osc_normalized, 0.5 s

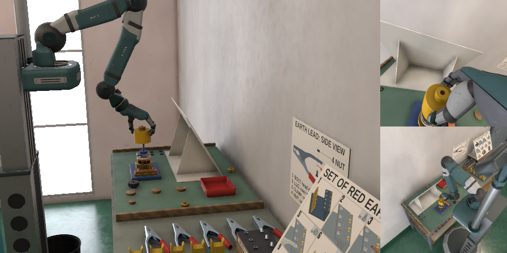R 390 42 190, 15 34 -93, 91 -41 0, 65, tips 15 5 125, 24 85 126, 6 84 125. Base. Camera 237 -1801 685, 18 95 -25, 98 -19 -1

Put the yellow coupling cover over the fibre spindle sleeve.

[0.005, 0.007, -0.155, 0.000, 0.000, 0.000, -0.05, 0.000, 0.000, 0.000, 0.000, 0.000, 0.000, 0.000, 0.000, 0.000, 0.000, 0.000, 0.000]
